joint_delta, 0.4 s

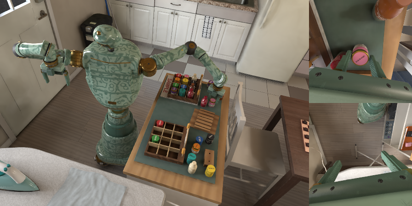R joints 135 56 -89 118 -107 139 -165, 331 -245 337, 0 0 -100, 0 100 0, 110. L joints 65 130 -99 83 136 -72 -63, 27 728 63, 0 0 -100, 46 89 0, 49. Torso joints 361. Base. Camera 1227 354 1149, -71 -3 -70, -11 99 6

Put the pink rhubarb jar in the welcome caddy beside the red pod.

L501499499499501499499496 B500500500
